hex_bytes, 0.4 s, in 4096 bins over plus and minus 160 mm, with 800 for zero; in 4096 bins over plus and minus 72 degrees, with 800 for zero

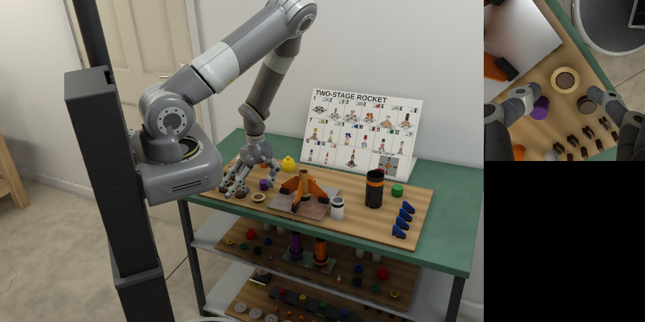R -17 834 1273, -2 100 -1, -94 -2 -34, 63, tips 0 -44 176, 30 123 159, 0 42 179, -30 124 157. Base. Camera 912, -4 50 87, 100 9 0

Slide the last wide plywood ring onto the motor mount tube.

7E78208238098007B7961800800800800800800800800800800800800800800800
